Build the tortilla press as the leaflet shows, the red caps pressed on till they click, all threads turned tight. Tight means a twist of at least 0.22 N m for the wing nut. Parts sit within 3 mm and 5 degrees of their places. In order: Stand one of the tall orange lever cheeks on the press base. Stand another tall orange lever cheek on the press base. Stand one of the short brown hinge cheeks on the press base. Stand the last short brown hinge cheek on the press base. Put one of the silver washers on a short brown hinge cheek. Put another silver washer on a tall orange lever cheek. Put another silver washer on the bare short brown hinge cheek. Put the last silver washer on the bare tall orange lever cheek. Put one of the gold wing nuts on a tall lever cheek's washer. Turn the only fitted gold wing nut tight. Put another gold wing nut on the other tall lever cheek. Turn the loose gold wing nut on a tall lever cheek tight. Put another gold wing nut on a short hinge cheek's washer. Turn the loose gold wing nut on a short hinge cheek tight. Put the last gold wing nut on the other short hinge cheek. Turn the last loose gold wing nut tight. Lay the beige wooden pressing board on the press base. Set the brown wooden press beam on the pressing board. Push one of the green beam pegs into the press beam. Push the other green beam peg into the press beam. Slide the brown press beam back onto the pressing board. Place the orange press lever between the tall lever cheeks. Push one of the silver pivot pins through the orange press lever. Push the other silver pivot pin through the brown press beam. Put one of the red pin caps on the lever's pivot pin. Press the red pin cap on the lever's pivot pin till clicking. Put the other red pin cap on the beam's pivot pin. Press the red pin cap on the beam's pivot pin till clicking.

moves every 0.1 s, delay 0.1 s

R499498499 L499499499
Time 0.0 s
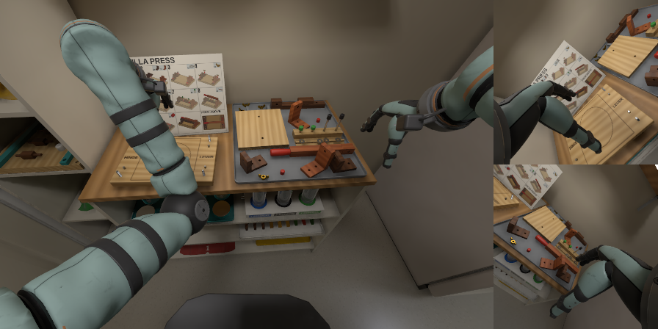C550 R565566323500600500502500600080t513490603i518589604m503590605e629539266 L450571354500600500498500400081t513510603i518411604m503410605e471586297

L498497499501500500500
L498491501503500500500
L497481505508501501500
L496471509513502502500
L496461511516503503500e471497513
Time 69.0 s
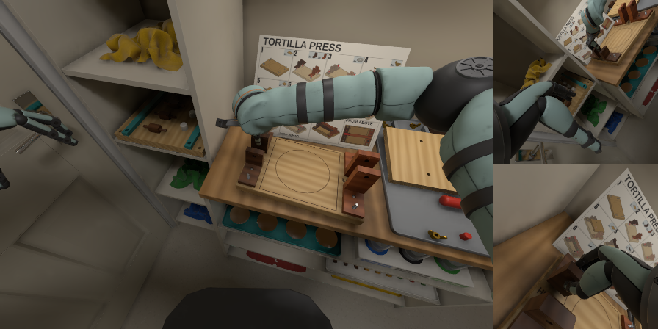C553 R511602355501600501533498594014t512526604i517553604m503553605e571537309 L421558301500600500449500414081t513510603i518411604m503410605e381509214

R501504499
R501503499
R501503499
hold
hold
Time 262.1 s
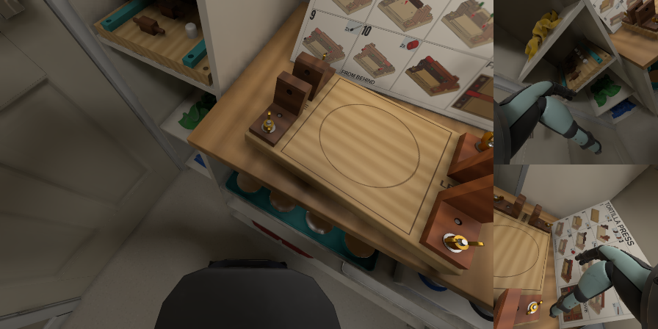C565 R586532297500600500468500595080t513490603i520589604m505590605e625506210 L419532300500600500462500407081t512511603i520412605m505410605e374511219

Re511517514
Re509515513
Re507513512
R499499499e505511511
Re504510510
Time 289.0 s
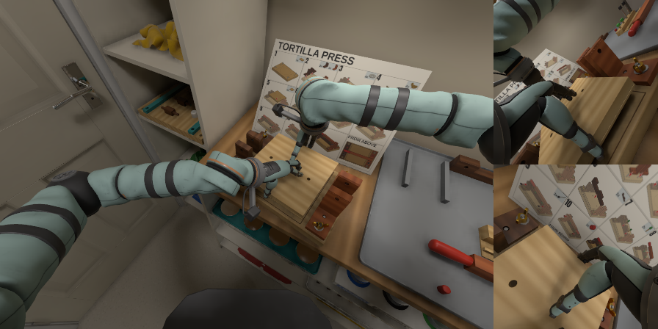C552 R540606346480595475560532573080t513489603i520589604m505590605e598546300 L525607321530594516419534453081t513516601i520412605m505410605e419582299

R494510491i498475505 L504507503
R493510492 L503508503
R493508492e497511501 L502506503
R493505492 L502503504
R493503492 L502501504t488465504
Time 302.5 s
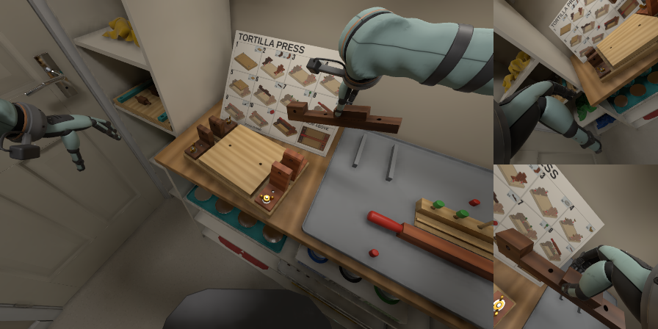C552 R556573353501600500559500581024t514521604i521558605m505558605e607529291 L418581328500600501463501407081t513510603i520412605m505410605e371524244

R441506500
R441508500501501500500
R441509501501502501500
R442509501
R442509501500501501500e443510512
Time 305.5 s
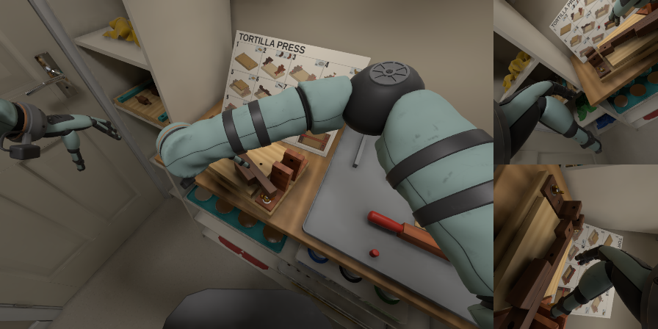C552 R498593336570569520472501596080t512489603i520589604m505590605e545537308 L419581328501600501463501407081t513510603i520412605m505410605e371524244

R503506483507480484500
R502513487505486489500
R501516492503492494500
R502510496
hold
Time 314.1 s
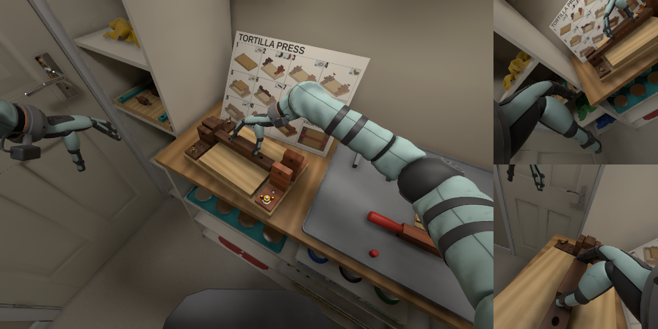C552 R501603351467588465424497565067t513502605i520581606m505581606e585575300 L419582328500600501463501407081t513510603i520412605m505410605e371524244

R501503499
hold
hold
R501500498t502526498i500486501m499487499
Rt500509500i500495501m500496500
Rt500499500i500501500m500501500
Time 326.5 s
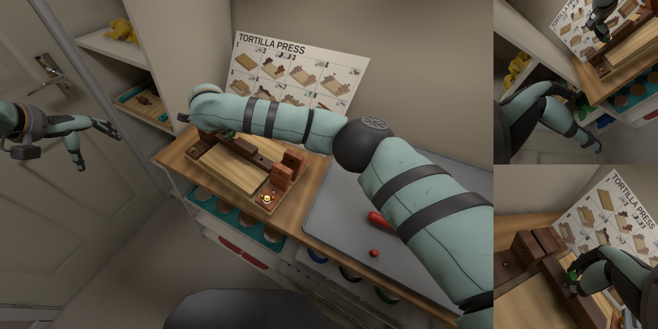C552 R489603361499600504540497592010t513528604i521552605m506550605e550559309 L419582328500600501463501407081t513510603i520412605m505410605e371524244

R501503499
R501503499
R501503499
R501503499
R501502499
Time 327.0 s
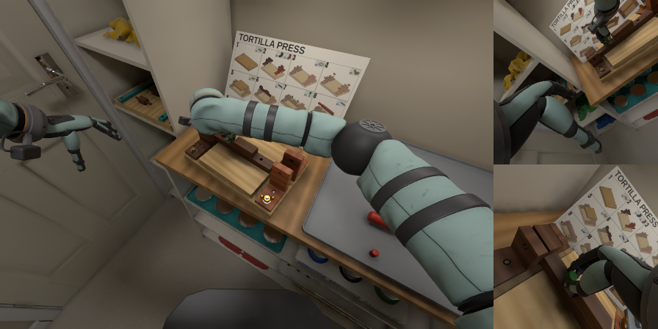C552 R489605361499600504540497592010t513528604i521552605m506550605e550560308 L419582328500600501463501407081t513510603i520412605m505410605e371524244

R501498499
hold
hold
hold
hold
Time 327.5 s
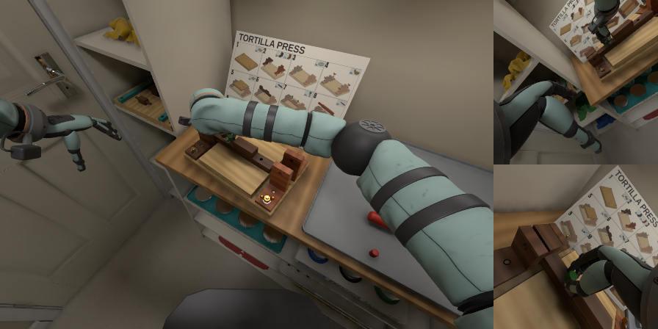C552 R489605361499600504540497592010t513529604i521552605m506550605e550560308 L419582328501600501463501407081t513510603i520412605m505410605e371525244

hold
Rt502510497i498493498m499496499
Rt500503499i499498499m500499499
Rt500499500i500501500m500501500
Rt500499500i500501500
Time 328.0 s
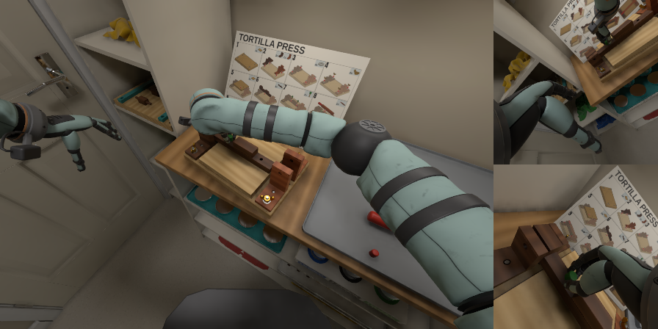C552 R489605361499600504540497592011t513528604i520552605m505551605e550560308 L419582328500600501463501407081t513510603i520412605m505410605e371524244

Rt500498500i500502500m500502500
Rt500498500i500502500m500503500
Rt500494500i500505500m500507500
Rt500495500i500504500
Rm500504500
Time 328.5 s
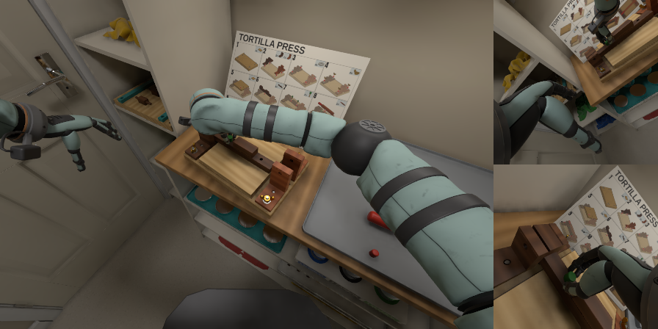C552 R489605361499600504540497592021t513523604i521557605m505556605e550560308 L419582328501600501463501407081t513510603i520412605m505410605e371524244

hold
R501496498
R501487498
R505479499t500497500i499502500m500502500
R520481501498499501500
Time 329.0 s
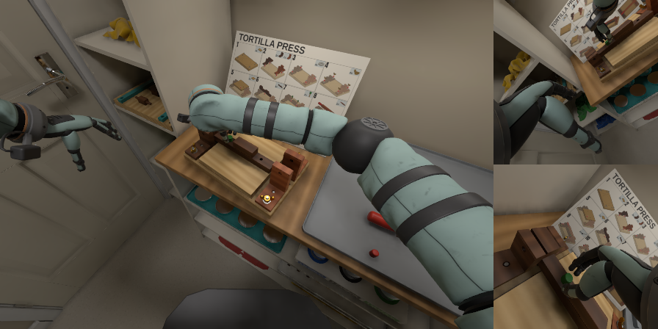C552 R489602361499600504540497592025t513521604i521558605m506559605e550559308 L419582328501600501463501407081t513510603i520412605m505410605e371524244

R535487503496498502500
R544493504495498502500i500501500
R545498504495498501500
R536500503496498501500
R524499501497498500500
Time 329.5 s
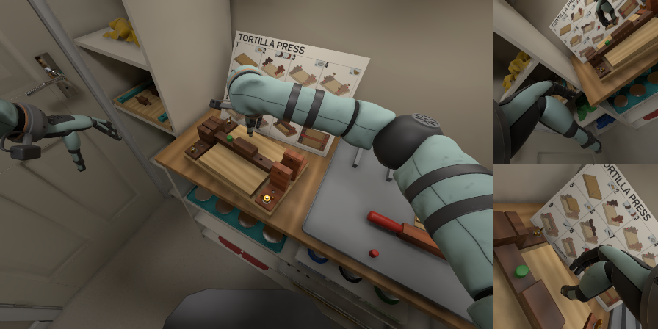C552 R509598363496600497536504593030t513518604i520561605m506560605e567558309 L419581328500600501463501407081t513510603i520412605m505410605e371524244

R512499500
hold
hold
hold
hold
hold
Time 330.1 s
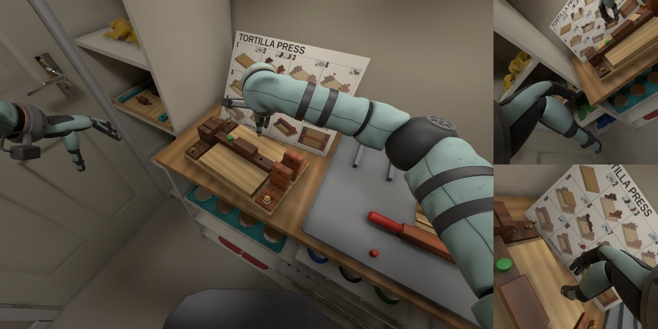C552 R513598364496600495535506593030t513518604i520561605m506560605e573558308 L419582328501600501463501407081t513510603i520412605m505410605e371524244

hold
R502498498
hold
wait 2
B499497496
B496488485
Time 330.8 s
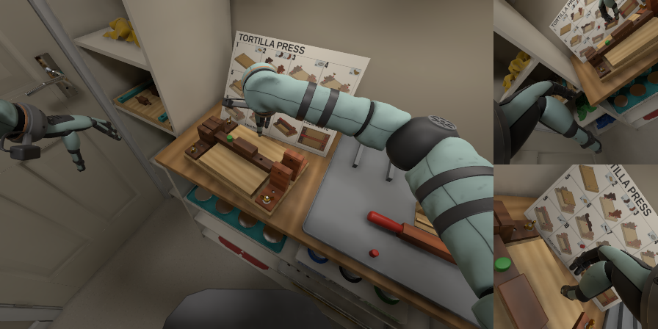C552 R513598363496600495535506593030t513518604i520561605m506560605e573558308 L419582328500600501463501407081t513510603i520412605m505410605e371524244

R503498499500500501500 B491477472
B487467459
B484459447
R504498497 B481452438
B478447432
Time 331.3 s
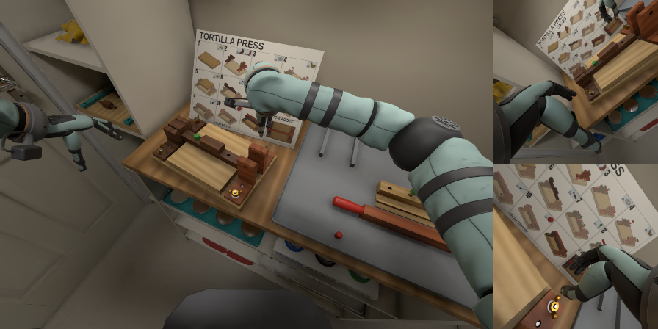C552 R515598363496600495535506593030t513518604i520561605m506560605e576558307 L420582327501600501463501407081t513510603i520412605m505410605e372524244

B477445429
B477445430
B478448433
B481453439
B484460448
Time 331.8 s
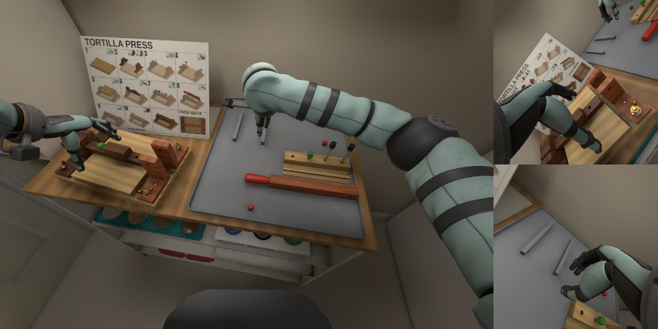C552 R513598363495600495535506593030t513518604i520561605m506560605e572558308 L418581327500600501463501407081t513510603i520412605m505410605e370524243

B488468460
B492478473
B496490487
hold
hold
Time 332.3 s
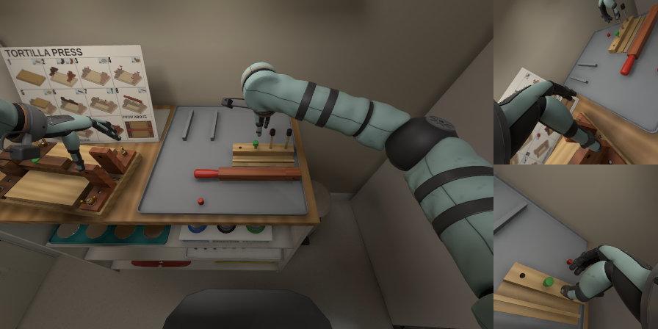C552 R512598364495600495535507593030t513518604i520561605m506560605e571558309 L418581328500600501463501407081t513510603i520412605m505410605e369525244

hold
hold
hold
hold
hold
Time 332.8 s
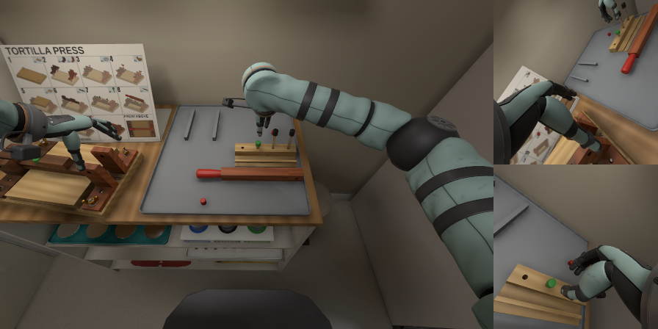C552 R513598364496600495535506593030t513518604i520561605m506560605e573558308 L419582328501600501463501407081t513510603i520412605m505410605e371524244

hold
R497506499
R496514500
R496516500500500500500
R497513499
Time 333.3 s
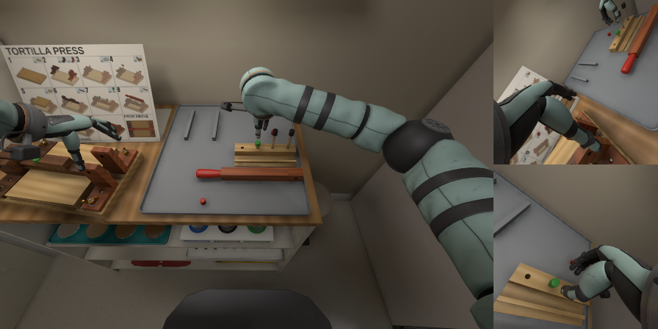C552 R512601364496600495535506593030t513518604i520561605m506560605e572560308 L419582328501600501463501407081t513510603i520412605m505410605e371524244

R498507499
hold
hold
hold
R500506497503500498500
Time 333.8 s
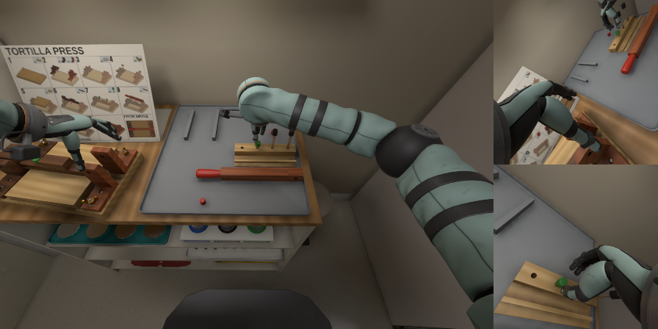C552 R511605364496600495535506593030t513518604i520561605m506560605e570562308 L419582328501600501463501407081t513510603i520412605m505410605e371524244

R499514496506500496500
R500515497504500497500
R501511499
R501505499
hold
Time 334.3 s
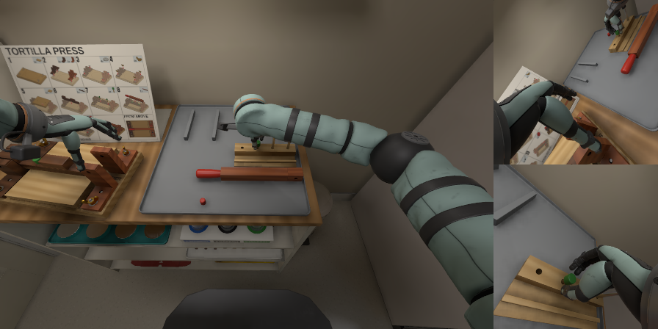C552 R510612363500600500535500594030t513518604i520561605m506560605e569566307 L419582328501600501463501407081t513510603i520412605m505410605e371524244

hold
Rt500502500i500497500m500497500
Rt500508500i500491500m500492500
Rt500502500i500498500m500499500
Rt500506499i500497499m500497499
Rt500502500i500496500m500496500
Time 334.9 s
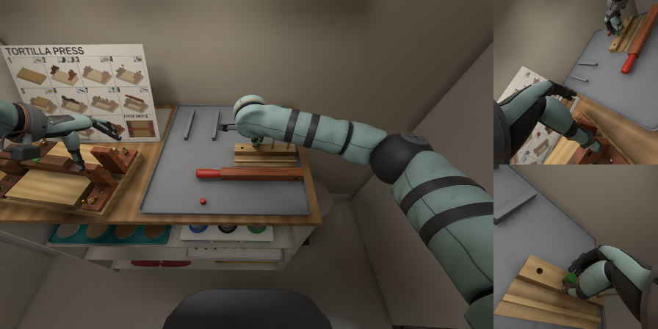C552 R510612363500600500535500594021t513522604i520556605m506556605e569566307 L419582328500600501463501407081t513510603i520412605m505410605e371524244

Rt500503500
Ri500496500m500496500
Rt500503501i500497500m500497500
Rt500499500i500499500m500499500
Rt500506499i499496499m500497499
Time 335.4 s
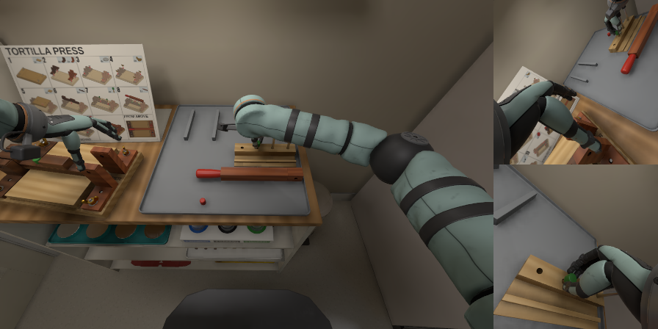C552 R510612363500600500535500594013t513525605i520551606m506552605e569566307 L419582328500600501463501407081t513510603i520412605m505410605e371524244

R501499499t501512496i499494498m499495498
Rt501515495i499493497m499493497
hold
Rt501512496i499493498m500493497
Rt501509498i499495499m500494498
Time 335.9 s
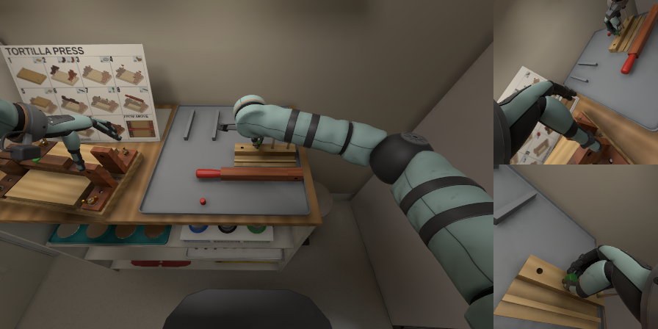C552 R510612363500600500535500594010t513528604i520549605m505551605e569566307 L419582328501600501463501407081t513510603i520412605m505410605e371524244

hold
hold
R501485499
R501471499
R498460500t500509498m500495498
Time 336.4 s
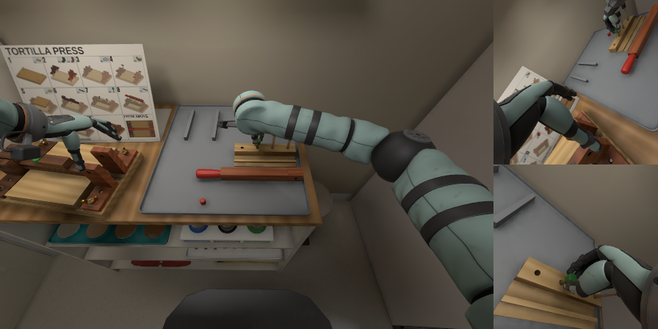C552 R510608363500600500535500594010t513527604i520549605m505551605e569565307 L419582328501600501463501407081t513510603i520412605m505410605e371524244

R495452501500501500500t500508498i499496499
R492446503500503500500
R490445504500503500500t500507498i499497499m500496498
R492454503500502500500t500506498
R494467501500502500500t500505498i500498499m500497499
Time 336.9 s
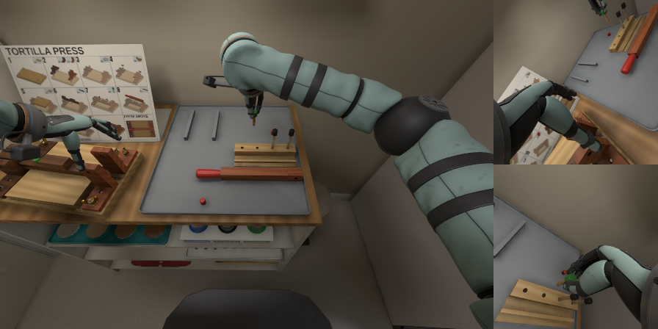C552 R506581366500600500538500592011t513526605i520549605m505551605e565550310 L419582328500600501463501407081t513510603i520412605m505410605e371524244

R498482500
Rt500508498i500497499m500496499
R501498499t500510497i499496499m500495498
Ri499495499
Rt500511497m500493497
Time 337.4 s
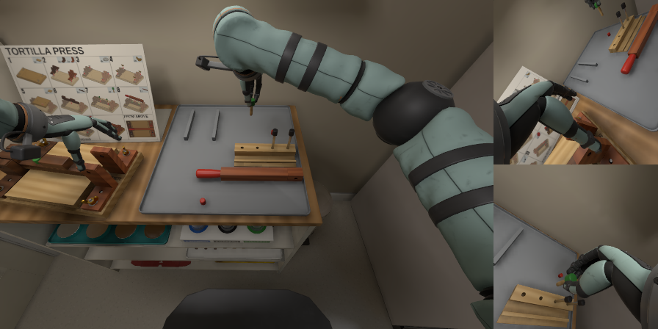C552 R505575366500600500540500592010t513527604i520549605m505551606e561544310 L419582328500600501463501407081t513510603i520412605m505410605e371524244

Ri499495498 B499505502
B497515506
Rt501509497m500494497 B495525511
Ri499497499m500495498 B494535516
Rt501509498 B492544520
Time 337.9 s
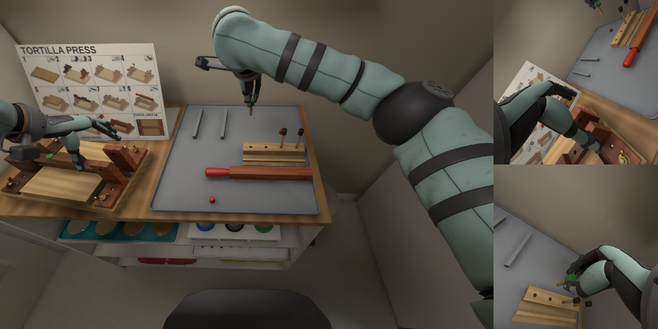C552 R504575366499600500540501592010t512526604i520548605m506550605e562544310 L418581327500600501463501407081t513510603i520412605m505410605e371524244

Rt501510497i499496499m499494498 B490551522
Rt501511497 B489556525
Rt501510497 B488560527
B487563528
R501498498t501509498i499496499 B487564528
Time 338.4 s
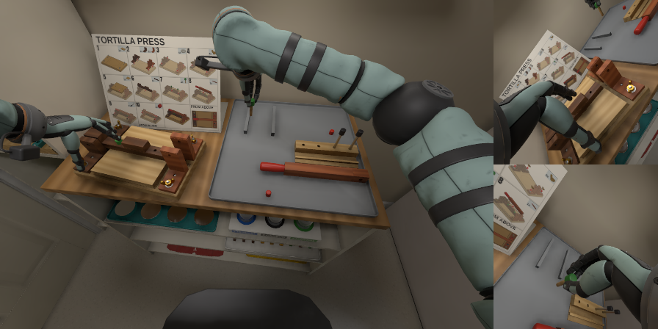C552 R504575366500600500540500592010t513527604i520549605m505550606e565544310 L418581327500600501463501407081t513510603i520412605m505410605e375524245

Rt500508498m500495498 B487563528
Ri499497499 B487560527
Rt500507498m500496498 B488556525
Rt500506498i500498499 B490550523
Rt500505498 B492542519
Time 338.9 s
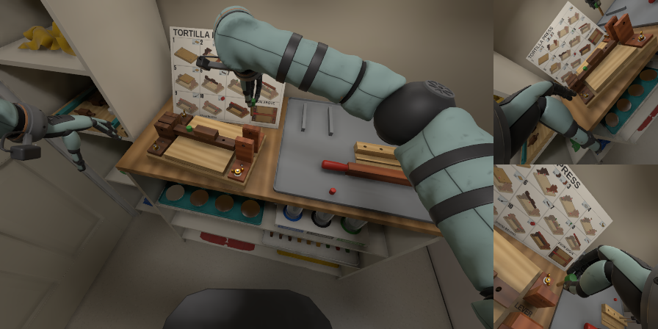C552 R505575366500600500540500592011t513526604i520549606m505550606e567544310 L419582328501600501463501407081t513510603i520412605m505410605e375524246

B494534515
Rt500509498i499497499m500495498 B495525511
Rt501512497i499495499m500494498 B497514507
Rt501513496i499495498m500494497
Rm500493497
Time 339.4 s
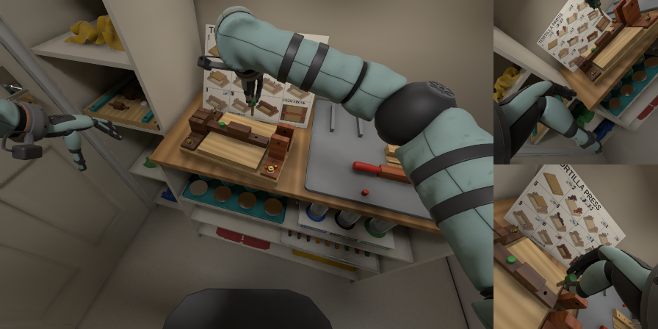C552 R506575366500600500540500592010t513527604i520549606m505551606e564545310 L420582328501600501463501407081t513510603i520412605m505410605e373525245

Rt500510497
Rm500494497
hold
Rt501511497m500493497 L498499498
hold
